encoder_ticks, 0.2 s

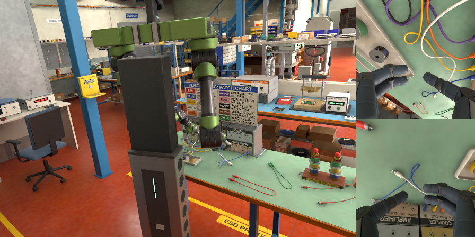R joints -18 -33 122 -43 -89 -65, 305 -233 111, 27 -1 -96, 0 100 0, 27, tips 0 -23 130, 12 21 130, -12 21 130. L joints -26 -3 94 29 -58 158, 416 -29 85, -20 -20 -96, 70 -72 1, 27, tips 0 22 130, 12 -22 131, -12 -21 131. Torso joints 816. Base. Camera -1092 -520 838, 88 35 -33, 34 -94 -9
1841,1669,3431,1564,1039,1314,27,0,-23,130,12,21,130,-12,21,130,1747,2015,3120,2378,1384,3848,27,0,22,130,12,-22,131,-12,-21,131,816,0,0,2048

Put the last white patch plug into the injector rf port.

1850,1664,3433,1565,1048,1311,27,0,-22,129,12,22,130,-12,22,131,1741,2014,3122,2372,1386,3855,27,0,23,130,12,-22,131,-12,-21,131,816,-25,-39,2051
